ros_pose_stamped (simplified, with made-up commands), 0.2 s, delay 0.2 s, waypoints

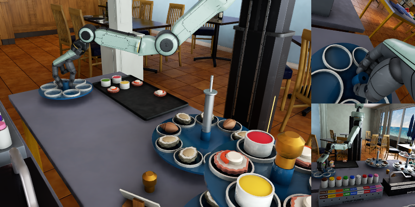R 683 -461 72, 1 -1 -100, 73 -68 1, 21, tips 20 34 148, 31 74 150, 8 73 150, -14 51 68. Base. Camera 1037 721 517, -54 -73 -43, -81 59 1
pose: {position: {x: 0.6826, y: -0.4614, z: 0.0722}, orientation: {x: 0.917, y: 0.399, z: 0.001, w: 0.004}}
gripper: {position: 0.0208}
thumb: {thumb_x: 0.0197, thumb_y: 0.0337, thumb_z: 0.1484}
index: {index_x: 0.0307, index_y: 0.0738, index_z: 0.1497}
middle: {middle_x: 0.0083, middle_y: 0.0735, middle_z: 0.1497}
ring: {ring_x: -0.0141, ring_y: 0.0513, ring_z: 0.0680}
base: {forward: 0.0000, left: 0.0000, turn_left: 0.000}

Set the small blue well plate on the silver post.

pose: {position: {x: 0.6292, y: -0.3404, z: 0.1058}, orientation: {x: 0.848, y: 0.530, z: 0.001, w: 0.001}}
gripper: {position: 0.0058}
thumb: {thumb_x: 0.0217, thumb_y: 0.0573, thumb_z: 0.1412}
index: {index_x: 0.0287, index_y: 0.0623, index_z: 0.1458}
middle: {middle_x: 0.0072, middle_y: 0.0623, middle_z: 0.1449}
ring: {ring_x: -0.0141, ring_y: 0.0514, ring_z: 0.0680}
base: {forward: 0.0001, left: 0.0000, turn_left: 0.000}
